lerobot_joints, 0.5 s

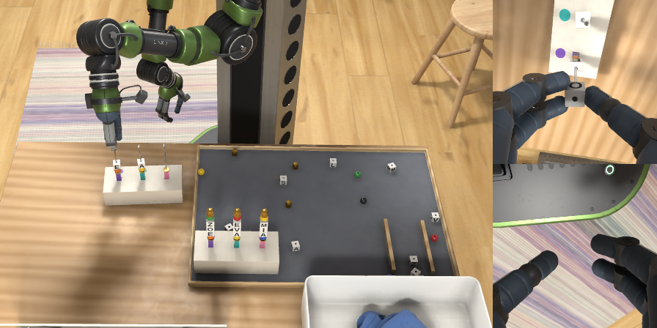R joints -20 -12 37 14 -64 10, 73 -199 505, 0 0 -100, 100 0 0, 27, tips 0 -23 145, 12 22 147, -12 22 147. L joints -16 19 99 -35 -96 -129, 591 141 995, 0 0 -100, 69 72 -1, 10, tips 0 15 145, 12 -13 146, -12 -12 146. Torso joints 684. Base. Camera 1283 1043 2102, -54 -42 -73, -63 78 2
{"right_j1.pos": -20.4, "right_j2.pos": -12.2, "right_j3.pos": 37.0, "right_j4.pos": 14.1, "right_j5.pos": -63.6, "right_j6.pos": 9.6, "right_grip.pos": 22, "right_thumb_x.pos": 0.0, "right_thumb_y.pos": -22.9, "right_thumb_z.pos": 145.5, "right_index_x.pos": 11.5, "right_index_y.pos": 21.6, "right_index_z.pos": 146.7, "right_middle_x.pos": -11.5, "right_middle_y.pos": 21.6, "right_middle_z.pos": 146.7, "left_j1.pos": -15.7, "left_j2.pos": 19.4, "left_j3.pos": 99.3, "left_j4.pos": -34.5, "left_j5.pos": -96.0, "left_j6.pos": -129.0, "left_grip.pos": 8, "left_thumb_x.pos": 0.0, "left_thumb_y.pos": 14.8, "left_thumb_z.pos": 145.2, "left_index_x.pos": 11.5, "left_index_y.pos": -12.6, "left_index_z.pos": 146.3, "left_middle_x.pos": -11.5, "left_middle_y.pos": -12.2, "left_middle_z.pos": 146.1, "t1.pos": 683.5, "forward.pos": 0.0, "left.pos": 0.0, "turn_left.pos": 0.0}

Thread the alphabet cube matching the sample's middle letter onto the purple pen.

{"right_j1.pos": -20.4, "right_j2.pos": -12.2, "right_j3.pos": 37.0, "right_j4.pos": 14.1, "right_j5.pos": -63.6, "right_j6.pos": 9.6, "right_grip.pos": 22, "right_thumb_x.pos": 0.0, "right_thumb_y.pos": -23.1, "right_thumb_z.pos": 145.6, "right_index_x.pos": 11.5, "right_index_y.pos": 21.2, "right_index_z.pos": 147.1, "right_middle_x.pos": -11.5, "right_middle_y.pos": 21.2, "right_middle_z.pos": 147.1, "left_j1.pos": -15.8, "left_j2.pos": 19.1, "left_j3.pos": 98.9, "left_j4.pos": -34.5, "left_j5.pos": -95.4, "left_j6.pos": -128.5, "left_grip.pos": 0, "left_thumb_x.pos": 0.0, "left_thumb_y.pos": 6.3, "left_thumb_z.pos": 142.1, "left_index_x.pos": 11.5, "left_index_y.pos": -5.8, "left_index_z.pos": 143.5, "left_middle_x.pos": -11.5, "left_middle_y.pos": -6.2, "left_middle_z.pos": 144.0, "t1.pos": 683.6, "forward.pos": -0.1, "left.pos": -0.2, "turn_left.pos": 0.0}
